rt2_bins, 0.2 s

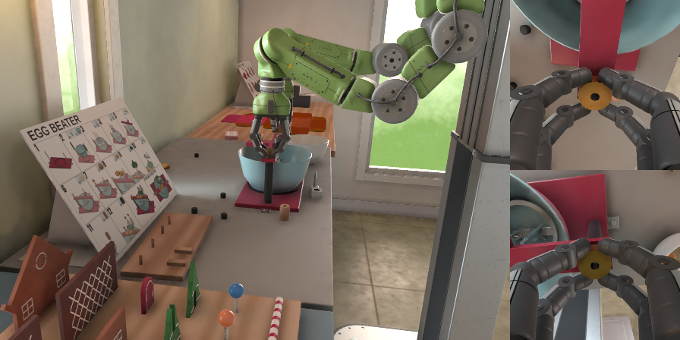R 436 -163 976, 0 0 -100, -8 -100 0, 5, tips 19 -11 145, 18 10 145, -18 10 144, -18 -10 145. L 438 108 974, 0 0 -100, -100 -6 0, 5, tips 19 10 145, 18 -11 145, -18 -11 145, -18 11 145. Base. Camera 319 1184 1269, 14 -94 -31, -99 -15 3

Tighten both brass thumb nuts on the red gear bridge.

0 128 128 128 128 128 40 255 128 130 127 128 125 127 128 126 127 128 131 126 128 127 128 128 128 37 255 128 124 126 128 132 126 128 132 126 128 124 126 128 128 128
